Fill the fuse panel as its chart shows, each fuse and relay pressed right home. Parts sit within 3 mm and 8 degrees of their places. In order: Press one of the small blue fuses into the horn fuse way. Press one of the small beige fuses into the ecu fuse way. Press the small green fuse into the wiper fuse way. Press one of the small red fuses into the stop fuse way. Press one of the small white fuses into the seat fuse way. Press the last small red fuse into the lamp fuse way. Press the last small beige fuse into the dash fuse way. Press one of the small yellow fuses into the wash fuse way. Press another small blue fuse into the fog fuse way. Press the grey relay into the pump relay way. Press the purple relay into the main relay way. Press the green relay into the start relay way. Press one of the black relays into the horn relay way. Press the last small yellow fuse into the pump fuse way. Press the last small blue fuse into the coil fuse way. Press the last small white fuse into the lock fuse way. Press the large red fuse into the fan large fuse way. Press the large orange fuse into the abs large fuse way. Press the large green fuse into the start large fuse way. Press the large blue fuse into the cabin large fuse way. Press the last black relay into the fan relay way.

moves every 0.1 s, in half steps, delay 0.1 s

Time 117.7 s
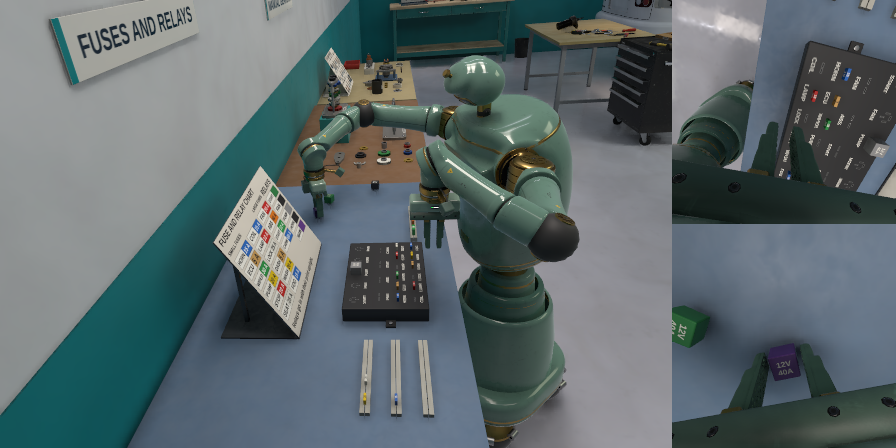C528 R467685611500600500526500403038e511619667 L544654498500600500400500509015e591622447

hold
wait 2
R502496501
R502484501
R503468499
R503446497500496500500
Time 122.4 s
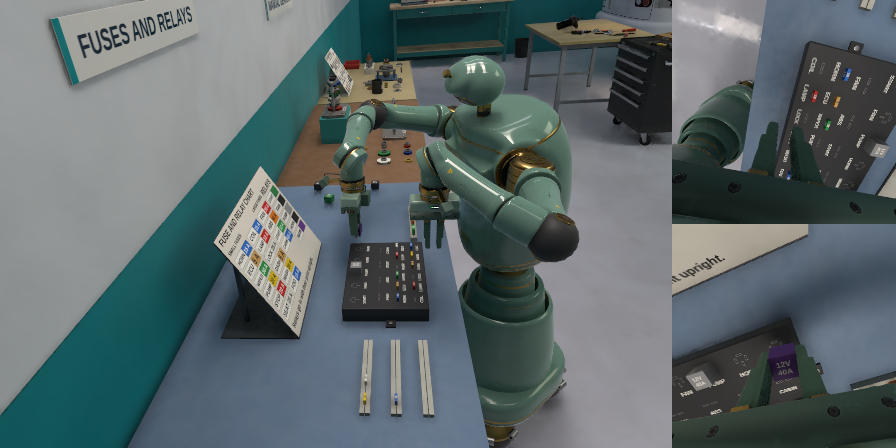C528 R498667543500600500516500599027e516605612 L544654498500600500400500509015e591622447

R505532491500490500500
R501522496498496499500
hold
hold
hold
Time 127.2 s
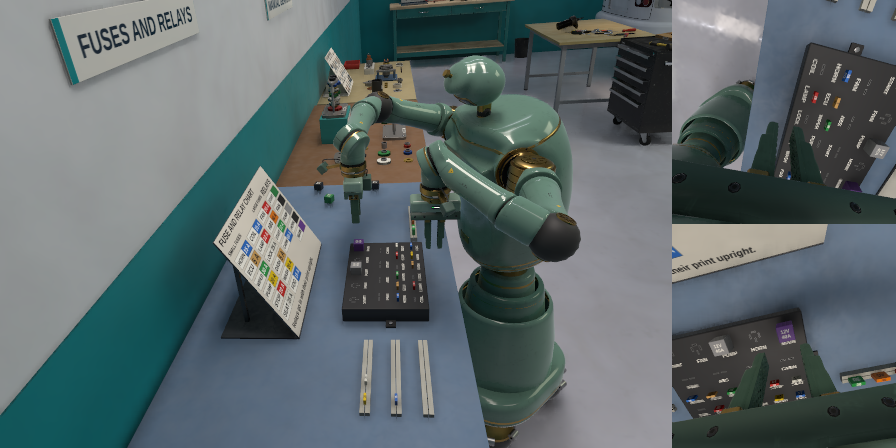C528 R498654539500600500509500600038e520598608 L544654496500600500400500508015e592622446

B503539550
B503546558
B503550561
B503549561
B503544556
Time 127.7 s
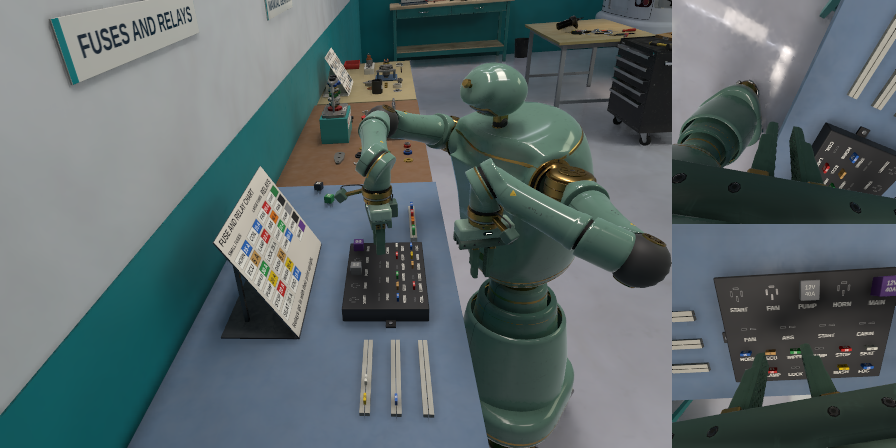C528 R515655489500600500487500599038e523598557 L570655457500600500401500487015e631622416

B502536545
B502526532
B501513517
hold
hold
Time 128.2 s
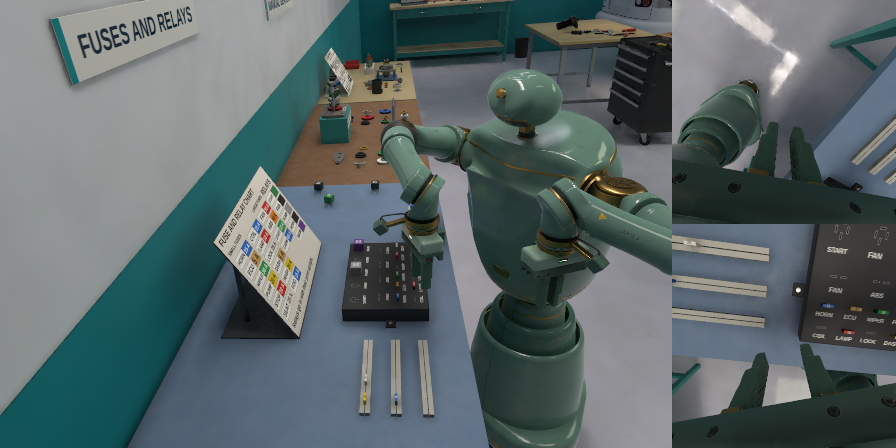C528 R531655463499600500475499597038e528598536 L588655437500600501403500475015e650622406

hold
R503498499
hold
hold
hold
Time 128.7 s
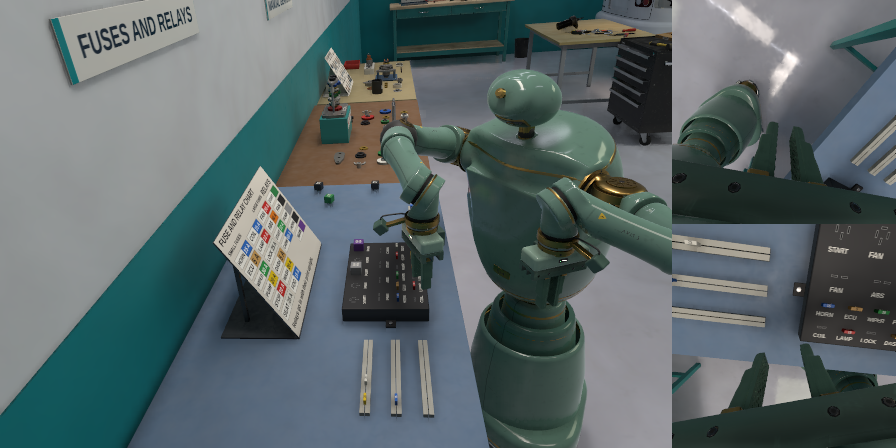C528 R531654463499600500475500597038e528598536 L588655438500600500403500475015e650622406

hold
R494500523500508500510
R484502549500518500500
R474504576500528500500
R470508591500534500500
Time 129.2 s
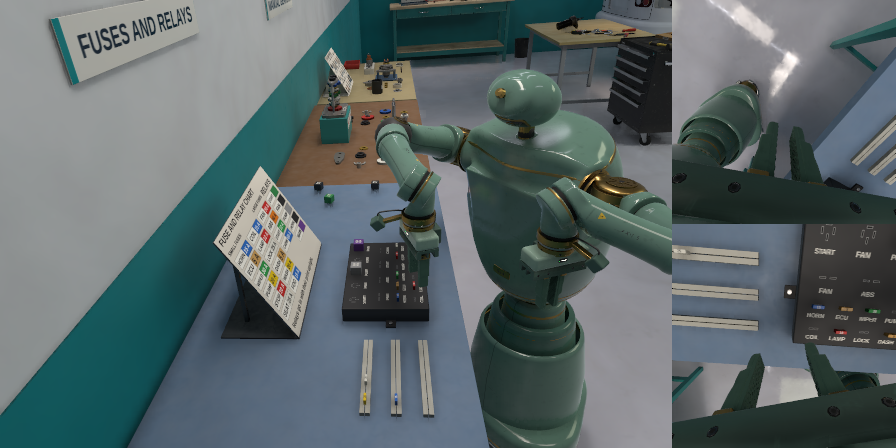C528 R529655468499600500482500598048e524597541 L588654438500600500403500475015e649622406

R469508601500538500500
R466508603501538498500
R466508603503538499500
R466508603503538499500
R466508605503540499500
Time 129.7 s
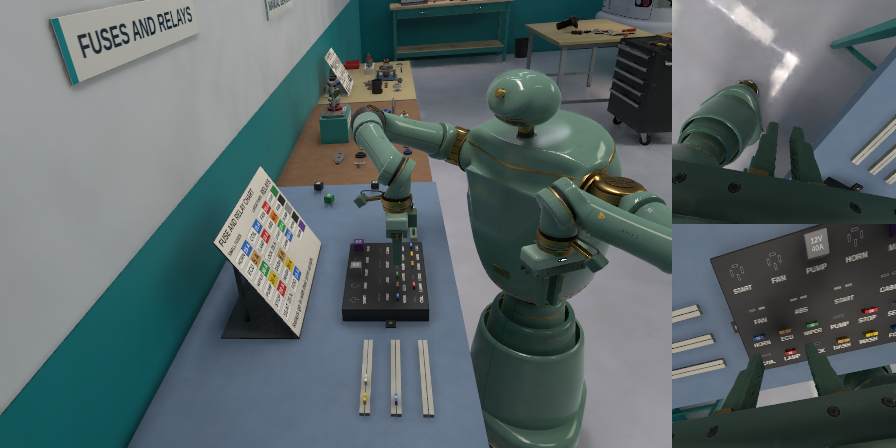C528 R520657495499600499516501599048e510595566 L588654438500600500403500475015e650622406

R466508605502540501500
R466508605502538501500
R466508603503538499500
R466508603501540498500
R466508605500540500500
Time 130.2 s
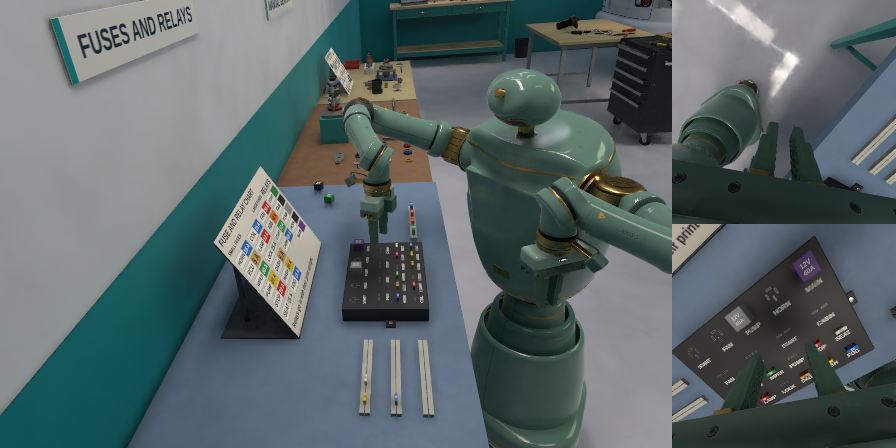C528 R511660523500600500550501587048e506598595 L588654438500600500403500475015e650622406

R466510605502538501500
R468508603503538499500
R466508603503540499500
R466508605502540501500
R466508605502538501500
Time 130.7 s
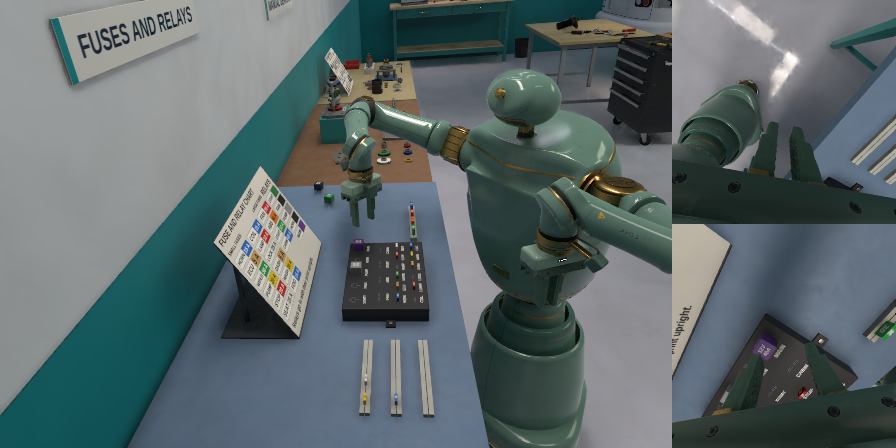C528 R502662551500600499578500563048e511604623 L588654438500600500403500475015e650622406

R466508603502538501500
R466510603503540499500
R466508605503540499500
R464508604502538501500
R466508605502538501500
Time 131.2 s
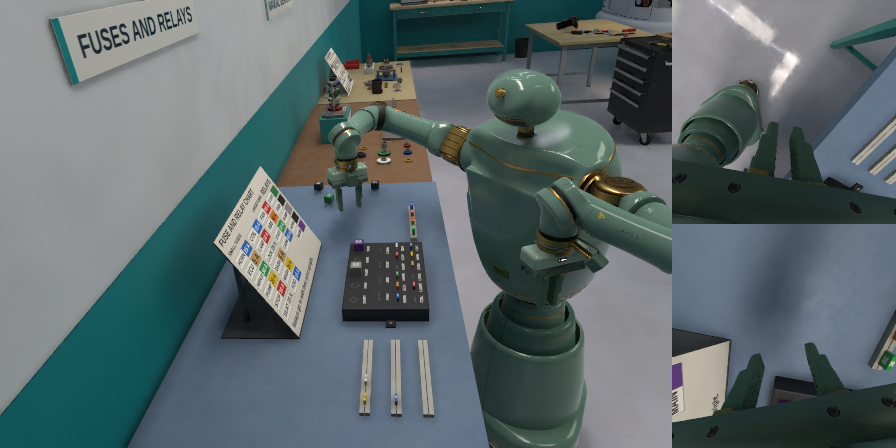C528 R493664579500600499595500531048e524616644 L588654438500600500403500475015e650622406

R466508605502540501500
R466510603503540499500
R466510603503538499500
R464508604502538501500
R466508605502540501500
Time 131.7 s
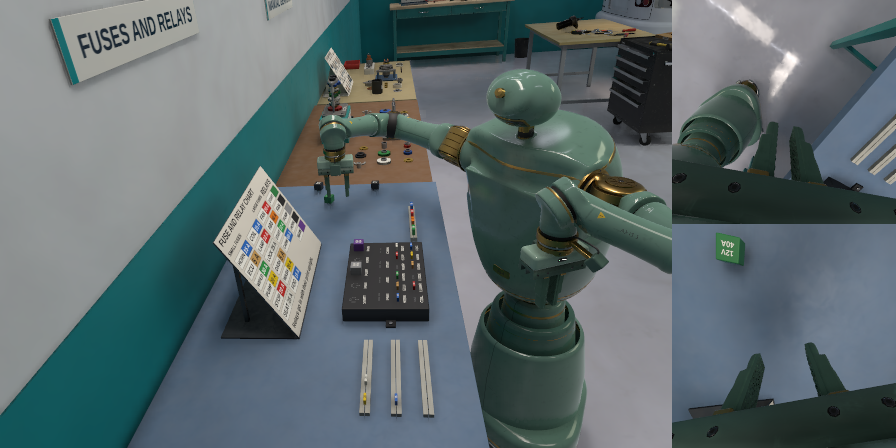C528 R484667606500600499600500495048e536627655 L588654438500600500403500475015e649622406

R466510603502538501500
R468520597502536501500
R471532583502532501500e513514505
R482540553502520501500e508514503
R492538523e506510502
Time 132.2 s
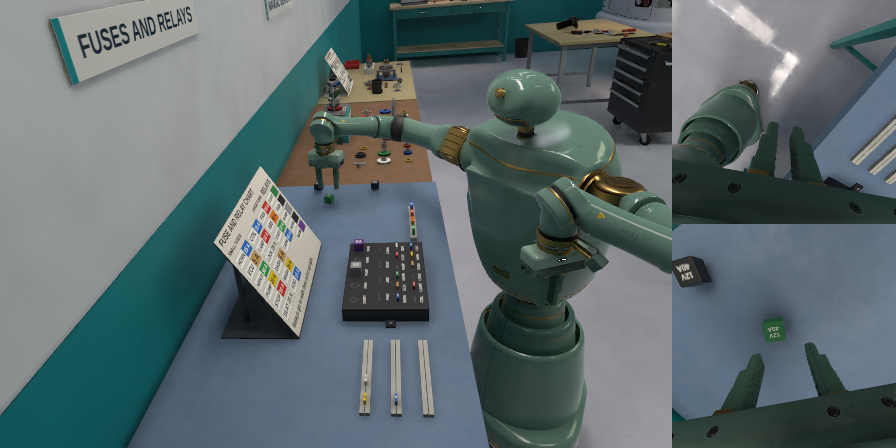C528 R476672632500600499593500462048e542632658 L588654438500600500403500475015e649622406

R497524508502502501500e504506501
Re502502501
hold
hold
R506508502
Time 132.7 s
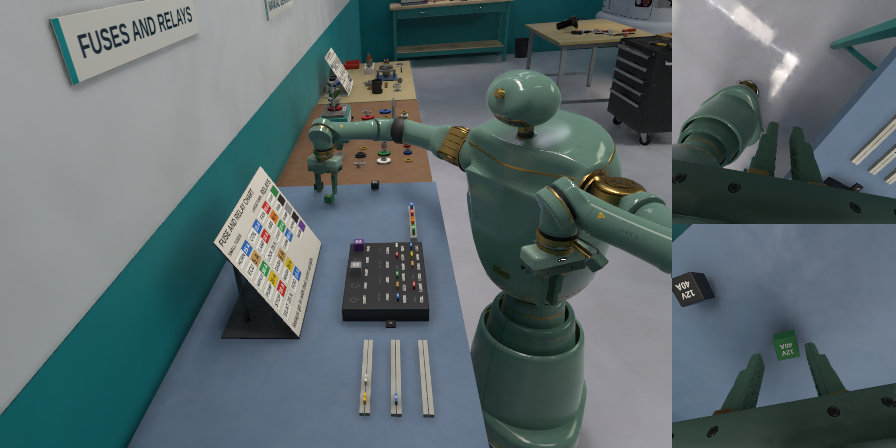C528 R475678635500600500591500459048e543633658 L588654438500600500403500475015e649622406

R509518503
R508528503
R504532501500502500490
R502524501
R502512501500500500500
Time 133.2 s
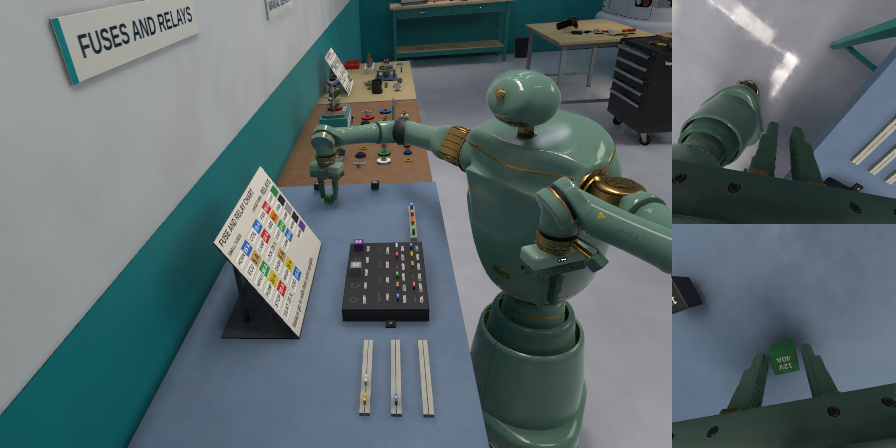C528 R476684636500600500591500458038e544635659 L588654438500600500403500475015e649622406

hold
hold
R500500500500500500462
hold
hold
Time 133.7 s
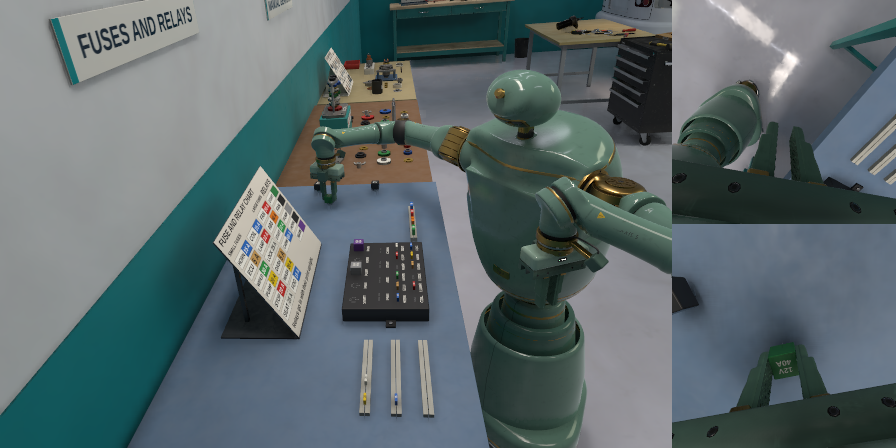C528 R476685636500600500591500459027e545635659 L588654438500600500403500475015e649622406

hold
R500496500
R500486500
R502470501
R503446497
R503428486500502500500
R505426459500510500500
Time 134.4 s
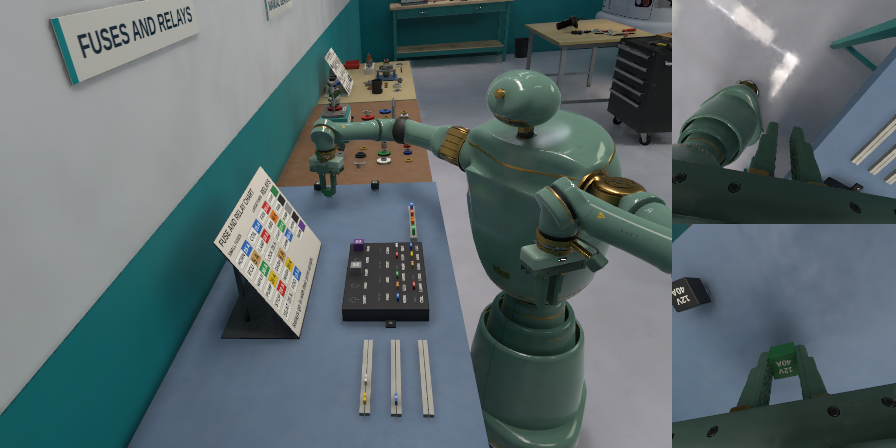C528 R476674635499600500591500458027e544633659 L588654438500600500403500475015e649622406

R509434431501516498500
R513458409501520498500
R513482396500524500500
R514496392498526499500
R514500392498526499500
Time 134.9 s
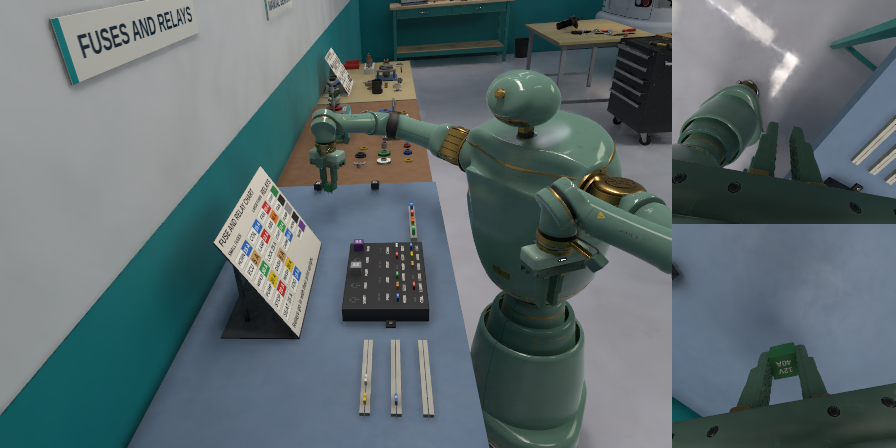C528 R479665613500600501582501443027e536627655 L588654438500600500403500475015e649622406

R515500390498526499500
R516500389498524499500e454460457
R515500390497524501500e452458450 Le502494501
R515498390497526501500
R513500390497526501500
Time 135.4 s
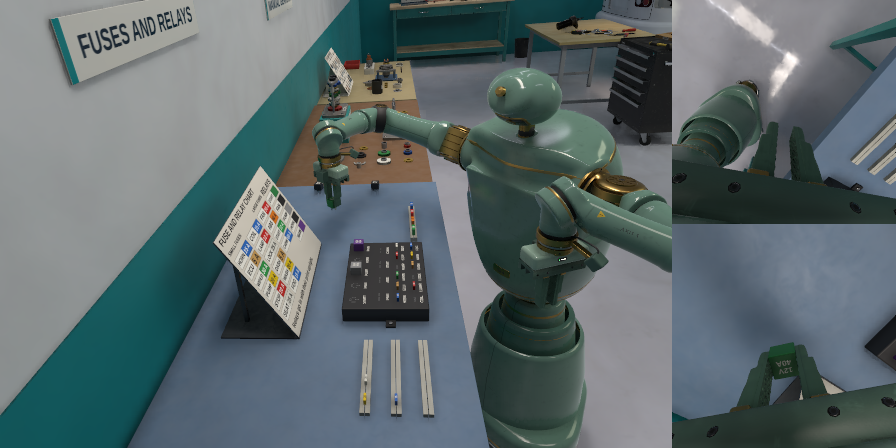C528 R482665584500600501566501425027e524617644 L588654438500600500403500475015e650621407

R514500388498526499500
R515498390498526499500
R515498390497526501500
R513500390497526501500e461482411
R513500390498526499500
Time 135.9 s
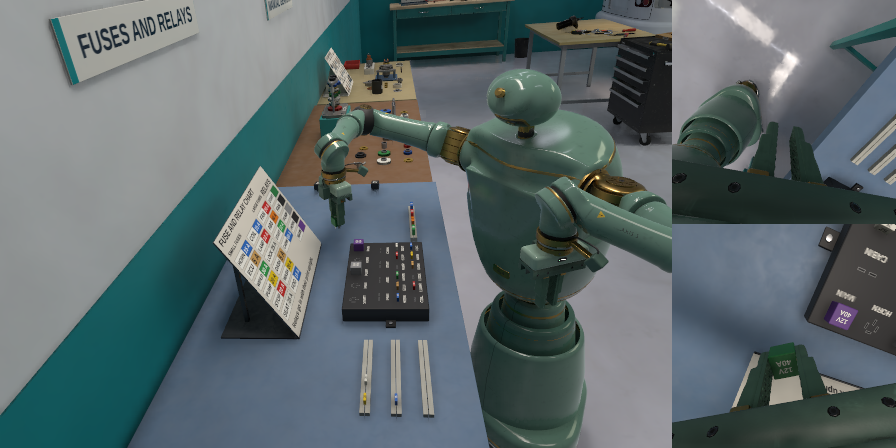C528 R485665553500600501546501411027e510611624 L588654438500600500403500475015e650621407

R513498390497524501500
R513500390497524501500
R513500390497526501500
R514500388500526500500
R516498389500526500500
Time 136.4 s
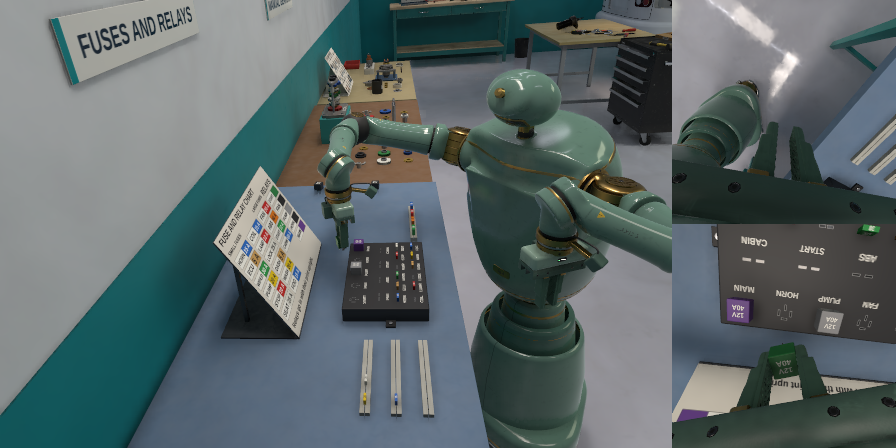C528 R489665520501600501521501402027e502609591 L588654438500600500403500475015e650621407

R515498390497526501500
R513500390497526501500
R512502392497526501500
R513508396497524501500
R510518410497520501500
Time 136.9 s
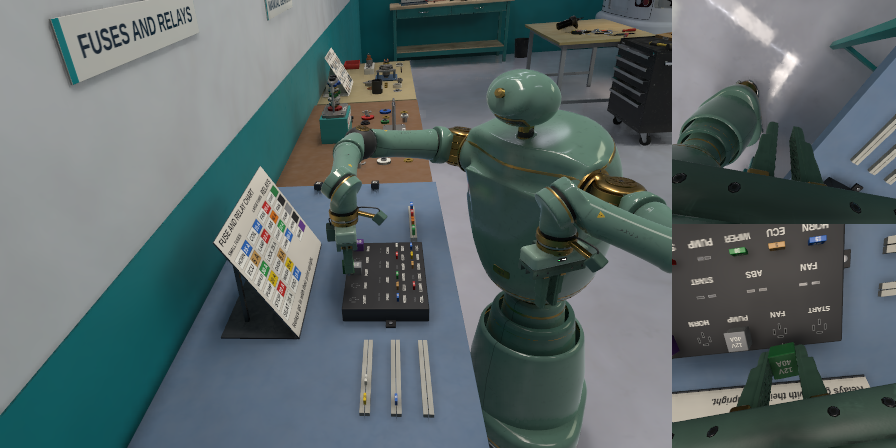C528 R492666494501600501499501400027e505610567 L588654438500600500403500475015e650621407

R506530443499512504500
R503536475499506504500
R498522493
R498508499
hold
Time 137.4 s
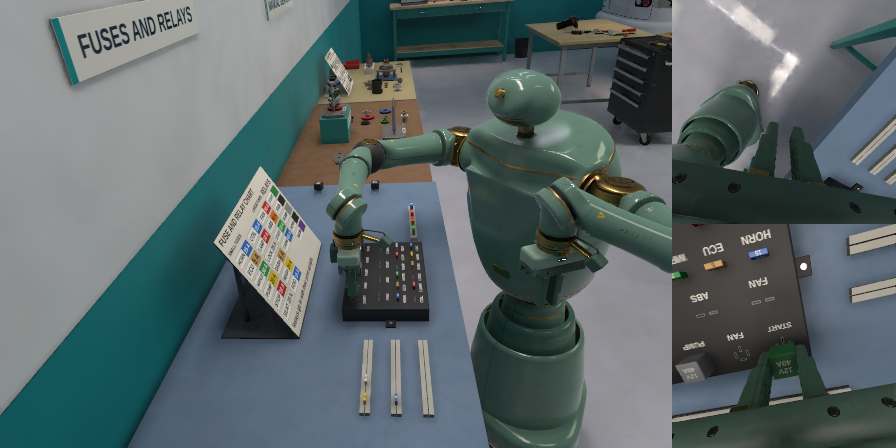C528 R493672483500600500491500400027e509615554 L588654438500600500403500475015e650621407

hold
hold
R502502501499502497500
R506506502
R506508502
R502508501
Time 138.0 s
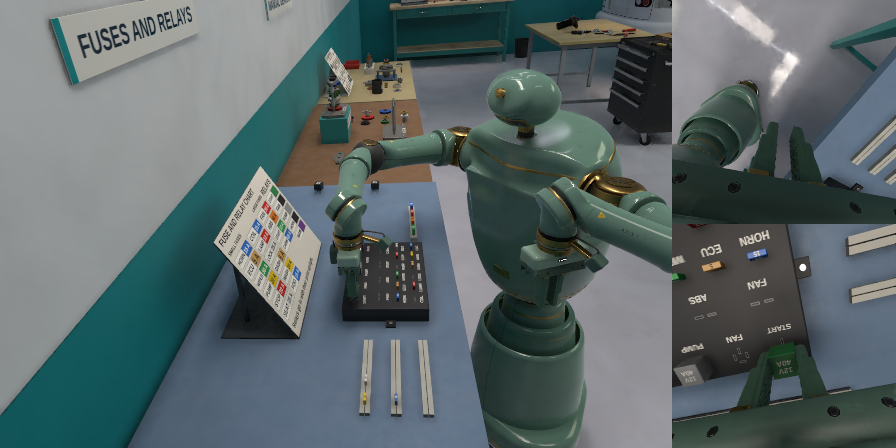C528 R493673483501600500490500400027e509616554 L588654438500600500403500475015e650621407

R502510501
R502510501
R500508500
R502510501
R502512501
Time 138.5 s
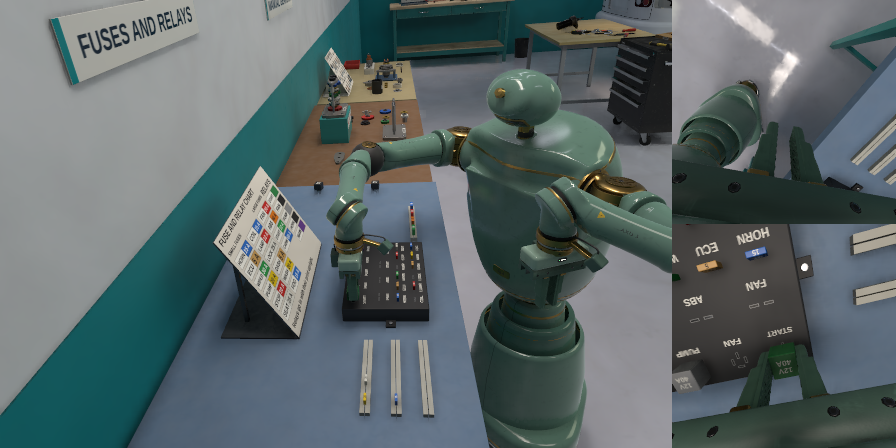C528 R494676483501600500490500400027e509617554 L588654438500600500403500475015e650621407

R502514501
R502516501
R502520501
R502522501
R502524501
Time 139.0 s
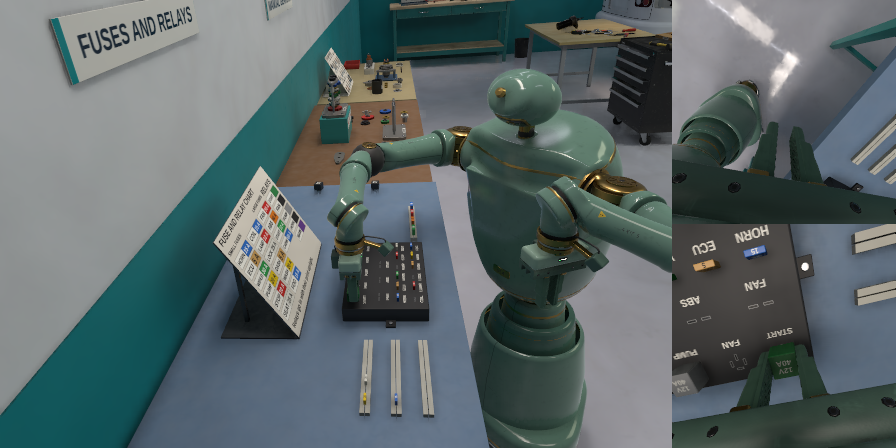C528 R494677483500600499490499400027e508618554 L588654438500600500403500475015e650621407

hold
hold
hold
R502506501
R502496501
R502494501
